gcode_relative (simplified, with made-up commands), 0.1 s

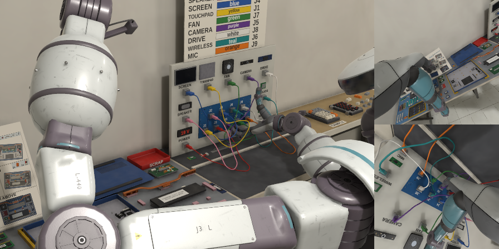R 985 -445 171, 87 14 48, 46 12 -88, 119, tips 21 -45 130, 31 159 130, 5 160 131. L 608 461 483, 0 0 -100, -100 0 0, 119, tips 21 14 152, 30 -130 154, 6 -130 154. Base. Camera -397 959 887, 72 -58 -38, -63 -78 1

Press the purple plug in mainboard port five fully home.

T1 G91 G1 X-0.1 Y0.0 Z1.1
T1 M100 (middle) 1.2 -0.6 0.6
